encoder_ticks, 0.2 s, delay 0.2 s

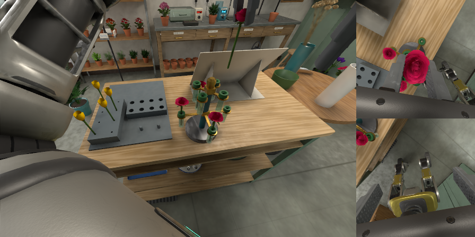R joints 144 30 -104 101 -42 97 -112, 327 -96 422, 0 0 -100, 0 -100 0, 110. L joints 117 20 -84 62 -77 101 10, 538 98 419, 20 -14 -97, -59 -81 -1, 31. Torso joints 473. Base. Head 30 48. Camera 108 39 484, 58 33 -74, 50 -87 0
3691,2391,870,3198,1572,3151,776,110,3374,2272,1092,2751,1176,3195,2159,31,473,0,0,2048,2389,2594

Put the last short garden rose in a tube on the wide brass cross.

3692,2392,870,3198,1573,3151,776,110,3294,2262,1070,2843,1138,3095,2227,30,473,0,0,2048,2389,2594
